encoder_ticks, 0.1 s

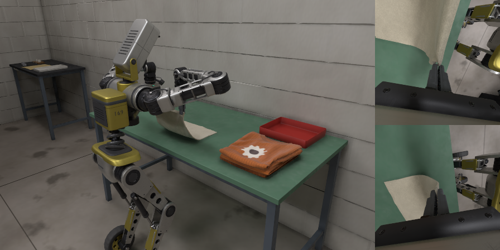R joints 114 46 -93 136 -69 88 -4, 278 -132 1004, 1 0 -100, -100 -6 -1, 4. L joints 112 45 -90 138 112 -89 6, 263 131 1004, 0 0 -100, -100 -6 0, 2. Torso joints 372. Base. Camera -664 -1265 1506, 61 71 -36, 75 -66 -2
3341,2566,993,3591,1267,3050,1998,4,3319,2565,1029,3618,3324,1033,2116,2,372,0,0,2048

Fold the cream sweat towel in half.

3341,2566,993,3589,1269,3051,1997,0,3319,2565,1029,3617,3325,1032,2115,0,372,0,0,2048
